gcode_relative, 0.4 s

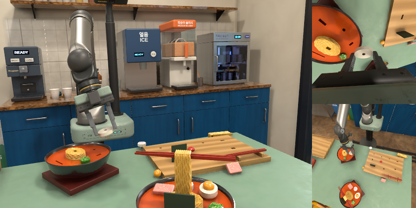R 635 -7 1009, 31 23 -92, 1 97 25, 48. Base. Camera 1393 -101 1224, -93 32 -19, 33 94 -3

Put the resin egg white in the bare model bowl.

G91 G1 X4.0 Y-14.9 Z-0.6 A-6.8 B-4.1 C14.4 S37.8
